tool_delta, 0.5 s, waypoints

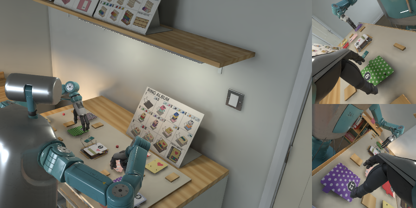R -92 939 1174, 0 100 1, -69 -1 73, 88, tips 15 -4 125, 21 99 125, 4 98 126. L -358 954 1587, 1 100 -1, -67 1 74, 88, tips 15 5 124, 21 -98 126, 4 -98 126. Base. Camera 1005, 3 44 90, 100 -8 0

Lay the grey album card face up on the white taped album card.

R522363512500501502500t500500500i500500500m500500500 L500500500500500500500t500500500i500501500m500500500 B500500500
